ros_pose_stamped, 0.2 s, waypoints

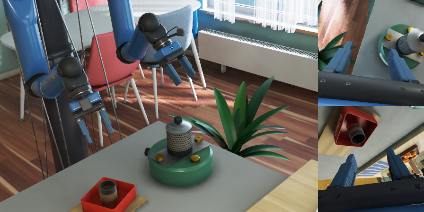R 535 -277 205, 61 -8 -79, 46 85 26, 60. L 529 110 256, 63 8 -77, 12 -99 0, 70. Base. Camera 1571 -999 912, -65 61 -45, 71 70 -7
right_pose: {position: {x: 0.5348, y: -0.2768, z: 0.2050}, orientation: {x: 0.271, y: 0.906, z: 0.050, w: 0.321}}
right_gripper: {position: 0.0599}
left_pose: {position: {x: 0.5289, y: 0.1102, z: 0.2562}, orientation: {x: -0.940, y: -0.056, z: -0.336, w: 0.021}}
left_gripper: {position: 0.0700}
base: {forward: 0.0000, left: 0.0000, turn_left: 0.000}

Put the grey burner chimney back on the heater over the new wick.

finished: true
